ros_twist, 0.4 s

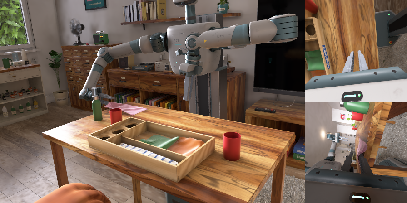R 434 -388 34, 0 100 -5, 0 -5 -100, 28. L 439 170 132, 0 -17 -99, -100 0 0, 16. Base. Camera 1425 802 460, -73 -63 -28, -64 77 -6

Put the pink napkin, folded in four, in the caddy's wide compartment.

right_twist: {linear: {x: -0.002, y: -0.001, z: -0.017}, angular: {x: 0.00, y: 0.00, z: 0.00}}
right_gripper: {position: 0.000}
left_twist: {linear: {x: 0.000, y: 0.000, z: 0.000}, angular: {x: 0.00, y: 0.00, z: 0.00}}
left_gripper: {position: 0.016}
cmd_vel: {linear: {x: 0.000, y: 0.000}, angular: {z: 0.000}}
